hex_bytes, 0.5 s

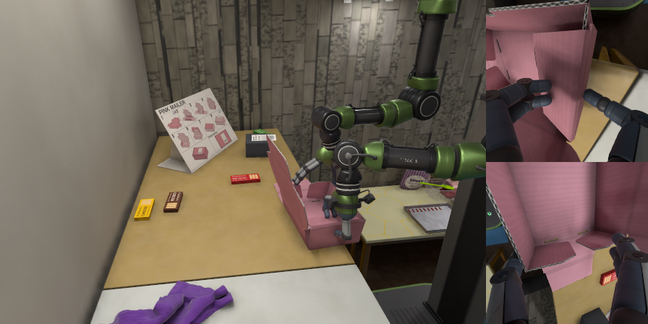R 229 567 984, -37 93 -6, -91 -38 -15, 126, tips 0 -76 145, 12 74 146, -12 74 147. L 238 586 776, -11 93 36, 13 37 -92, 41, tips 0 31 129, 12 -28 127, -12 -27 127. Base. Camera 643, -2 43 90, 100 4 0

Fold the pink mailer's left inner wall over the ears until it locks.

7FB7EB8328158017FF000800800800800800800800800800800800800800800800AF98007F87F4800800800800800800800800800
